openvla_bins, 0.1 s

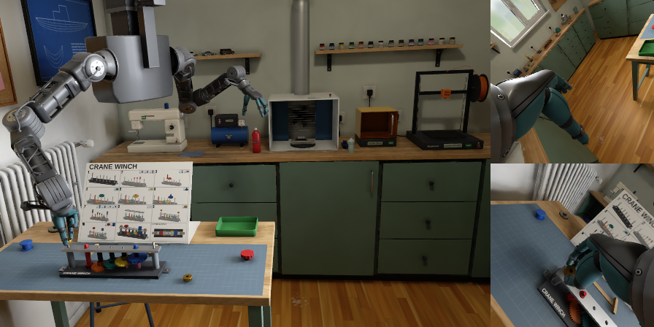R -563 237 1246, 4 96 27, -26 -25 93, 20, tips 16 28 124, 24 63 125, 6 64 125, -10 43 56. L 40 -242 1935, 5 96 28, -81 -13 57, 96, tips 15 12 123, 21 -106 124, 4 -106 125, -13 -107 122. Base. Camera 660, -5 -96 -28

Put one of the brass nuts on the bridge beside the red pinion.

128 130 129 128 128 128 12 128 128 128 128 128 128 128 128 128 128 128 128 128 128 128 128 128 128 255 128 128 128 128 128 128 128 128 128 128 128 128 128 128 128
